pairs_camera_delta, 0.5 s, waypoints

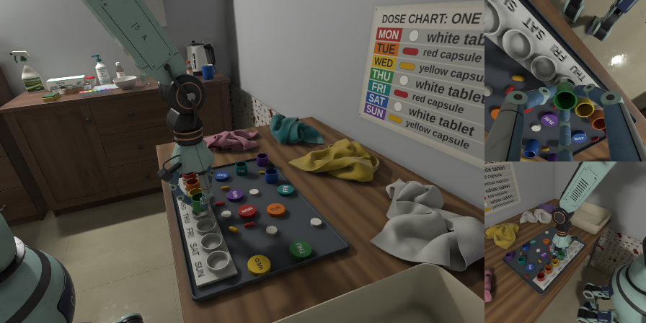R -103 86 641, 5 88 48, -56 -37 74, 33, tips 0 -24 146, 21 12 146, -22 12 146. Camera 1220, -6 -88 -48

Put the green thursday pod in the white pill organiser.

position x=+0 y=+7 z=+3 grip=-15 thumb thumb_x=+0 thumb_y=+9 thumb_z=-3 index index_x=-11 index_y=-8 index_z=-5 middle middle_x=+12 middle_y=-5 middle_z=-5
